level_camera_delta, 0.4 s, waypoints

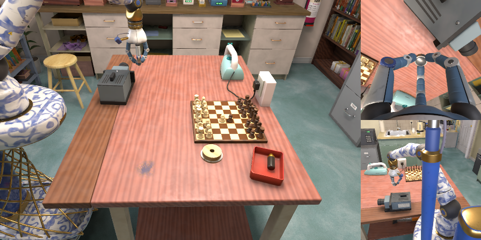R -182 471 1056, 0 100 1, -21 -1 98, 21, tips 0 -19 146, 16 9 146, -16 9 145. Base. Camera 637, 1 61 79, 100 -2 0

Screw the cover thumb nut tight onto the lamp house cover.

R433498511500400500486t500510496i485492492m515494492 B500500500
